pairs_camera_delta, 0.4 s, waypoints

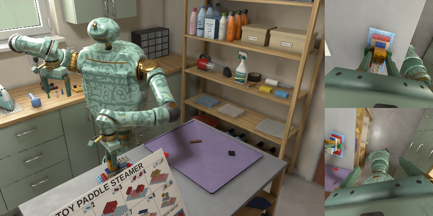R -483 -74 1254, 1 89 46, -94 -15 31, 110. L -220 233 1182, 1 89 46, -57 -37 73, 41. Base. Camera 838, -1 -89 -45

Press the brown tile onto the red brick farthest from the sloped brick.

R: position x=+0 y=+0 z=+0 | L: position x=+13 y=-27 z=-6 rotation rx=+0.1 ry=+2.9 rz=+1.5 | base forward=+0 left=+0 turn_left=+0.0
